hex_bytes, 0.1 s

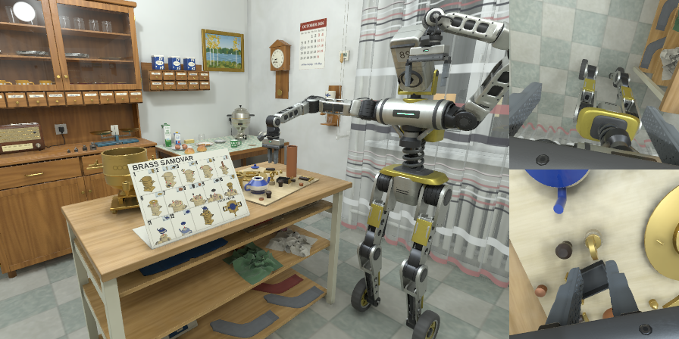R 94 385 1544, 0 100 0, -76 0 65, 26. L 602 -4 1109, 0 100 0, -61 0 79, 110. Base. Camera 524, 0 27 96, 100 1 0

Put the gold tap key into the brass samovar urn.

805802829800800800C2F800800800800800800000800800800
